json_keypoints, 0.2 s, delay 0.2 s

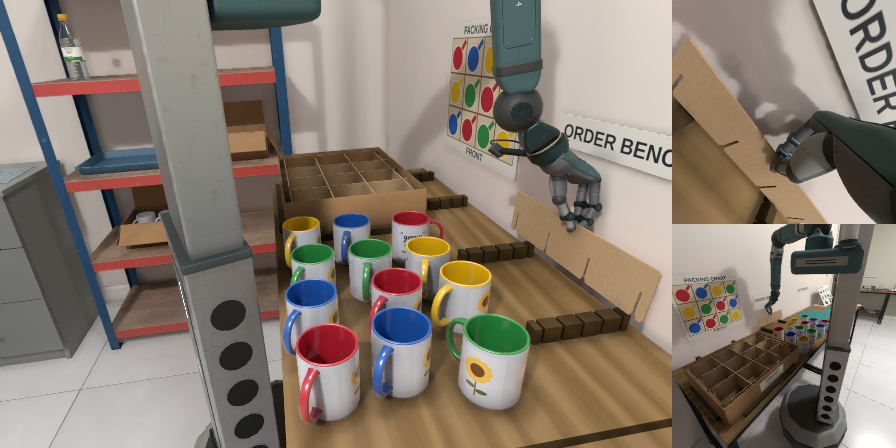R 485 -358 130, -9 -27 -96, 95 -33 0, 0, tips 16 40 124, 21 51 126, 8 52 125. Base. Camera -190 -738 442, 42 81 -41, 88 -47 -5
{"arm": {"points": [496.0, -325.4, 244.6, 475.3, -355.0, 129.7, 494.3, -361.5, 129.7], "thumb": [16.1, 40.0, 124.1], "index": [21.5, 51.1, 125.8], "middle": [8.0, 51.9, 125.0]}, "base": [0.0, 0.0, 0.000]}

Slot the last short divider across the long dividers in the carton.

{"arm": {"points": [497.5, -323.5, 317.0, 476.3, -352.6, 202.1, 495.5, -359.2, 202.0], "thumb": [20.8, 76.0, 103.3], "index": [18.2, 25.0, 111.8], "middle": [5.2, 39.9, 118.6]}, "base": [0.1, 0.0, 0.000]}
